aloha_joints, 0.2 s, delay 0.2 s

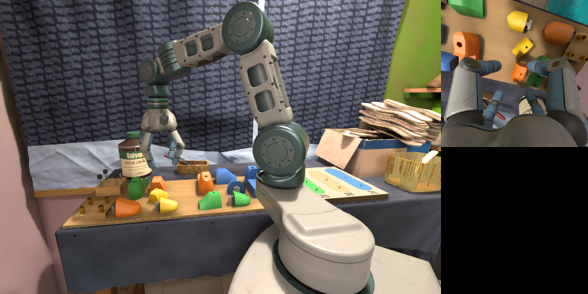R joints 48 -53 13 99 -1 69 -5, 539 -88 122, -1 1 -100, 98 19 -1, 76, tips 0 -47 157, 48 0 157, 0 47 157, -47 0 157. Torso joints 446. Base. Camera 55 339 324, 51 -82 -25, -85 -53 1
[0.833, -0.918, 0.219, 1.729, -0.020, 1.203, -0.092, 0.47, 0.000, -0.047, 0.157, 0.048, 0.000, 0.157, 0.000, 0.047, 0.157, -0.047, 0.000, 0.157, 0.446, 0.000, 0.000, 0.000]

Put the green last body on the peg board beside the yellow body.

[0.675, -0.793, 0.393, 1.538, -0.020, 1.207, 0.170, 0.47, 0.000, -0.048, 0.157, 0.048, 0.000, 0.157, 0.000, 0.047, 0.158, -0.047, 0.000, 0.157, 0.446, 0.000, 0.000, 0.000]
